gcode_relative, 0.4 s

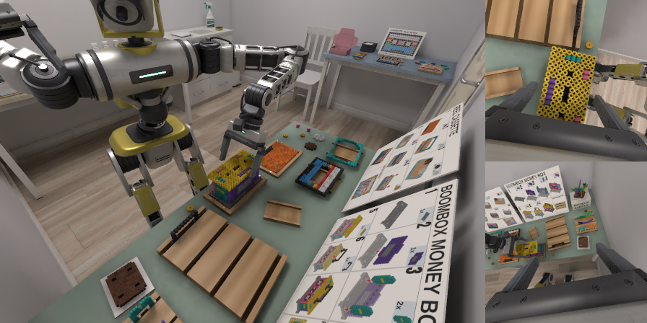R 248 -255 1196, 64 23 -73, 26 -96 -8, 110. L 346 114 889, 8 -40 -91, -98 -20 0, 108. Base. Camera 749 -209 1325, -59 50 -64, 63 77 3

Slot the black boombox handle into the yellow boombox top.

T2 G91 G1 X13.1 Y-57.3 Z22.0 A0.3 B0.2 C1.4 S107.9
